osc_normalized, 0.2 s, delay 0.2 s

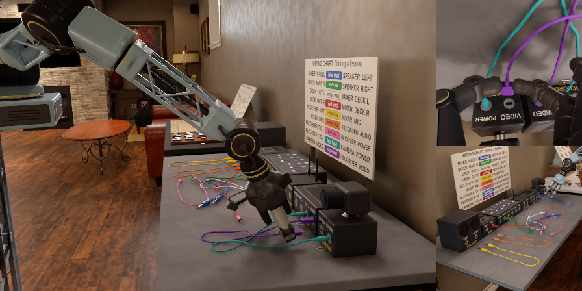R 721 -535 47, 43 4 -90, 17 98 13, 12, tips 0 -21 159, 30 95 176, 0 14 161, -30 95 176. Camera 284 -1398 469, 29 94 -20, 95 -30 -3

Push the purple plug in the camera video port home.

[0.001, 0.003, -0.001, -0.002, 0.003, 0.005, 1.00, 0.000, -0.037, 0.025, 0.000, -0.011, 0.007, 0.000, 0.053, 0.041, 0.000, -0.014, 0.007]
